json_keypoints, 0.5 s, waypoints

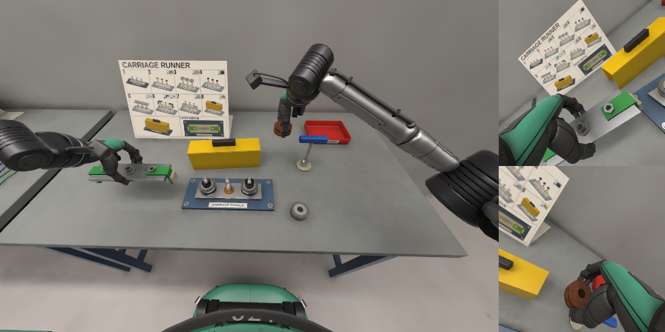R 563 -91 978, 0 0 -100, 100 -8 0, 46, tips 15 15 124, 24 76 125, 6 76 125, -10 43 56, -22 42 50. L 427 347 920, 1 -1 -100, -100 -1 -1, 52, tips 15 -12 124, 24 -79 125, 7 -79 125, -10 -43 56, -22 -42 51. Base. Camera 139 2 1287, 65 2 -76, 2 -100 0
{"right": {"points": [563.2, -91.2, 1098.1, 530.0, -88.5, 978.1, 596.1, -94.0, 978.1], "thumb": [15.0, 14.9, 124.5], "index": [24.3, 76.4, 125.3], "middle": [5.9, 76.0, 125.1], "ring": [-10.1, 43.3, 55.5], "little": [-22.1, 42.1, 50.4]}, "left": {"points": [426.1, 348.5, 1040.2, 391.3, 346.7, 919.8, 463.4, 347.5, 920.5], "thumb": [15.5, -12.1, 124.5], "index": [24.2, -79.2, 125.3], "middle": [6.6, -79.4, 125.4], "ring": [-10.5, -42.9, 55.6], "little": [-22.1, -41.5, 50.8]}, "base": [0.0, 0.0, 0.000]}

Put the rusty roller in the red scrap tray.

{"right": {"points": [653.3, -204.8, 1079.0, 629.1, -200.9, 958.7, 679.9, -208.3, 959.2], "thumb": [16.0, 36.4, 120.5], "index": [22.8, 65.0, 123.5], "middle": [5.9, 64.9, 122.0], "ring": [-10.4, 42.7, 55.8], "little": [-21.7, 42.1, 50.4]}, "left": {"points": [425.6, 348.2, 1042.5, 398.2, 346.6, 922.2, 455.6, 347.3, 922.9], "thumb": [17.1, -42.1, 118.5], "index": [22.7, -63.0, 122.6], "middle": [5.5, -64.3, 121.6], "ring": [-10.7, -43.1, 55.2], "little": [-21.7, -41.5, 50.9]}}
